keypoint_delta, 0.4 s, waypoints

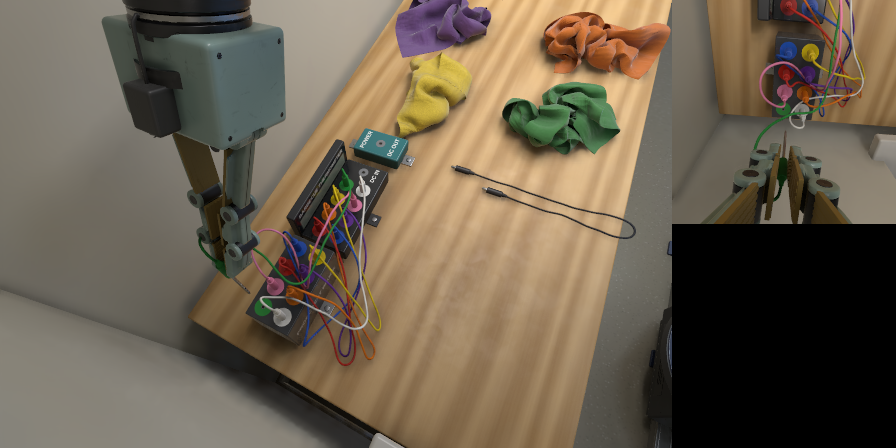R -179 370 177, -19 90 -39, 86 -4 -51, 10. Base. Camera 615, -13 87 48, 99 14 0

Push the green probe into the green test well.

R497561496506500499491502510 B500500500
